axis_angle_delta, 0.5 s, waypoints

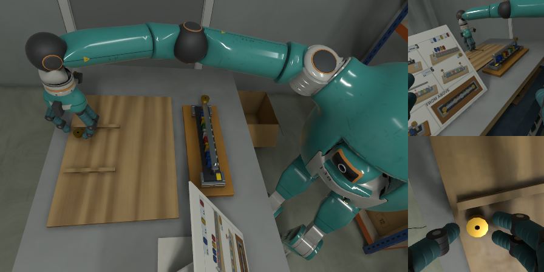R 583 -579 883, 0 -2 -100, -67 75 -1, 34, tips 0 -26 145, 12 25 146, -12 25 146. L 419 159 1069, 15 -97 -20, -96 -9 -28, 126, tips 0 75 145, 12 -74 147, -12 -74 147. Base. Camera 709 -100 1439, -52 -35 -78, -69 70 15

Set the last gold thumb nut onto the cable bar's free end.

right position: 0.0 0.0 -0.5; gripper: 2.6; thumb: 0.0 0.4 0.0; index: 0.0 -0.4 0.0; middle: 0.0 -0.4 0.0
base: 0.0 0.0 0.0
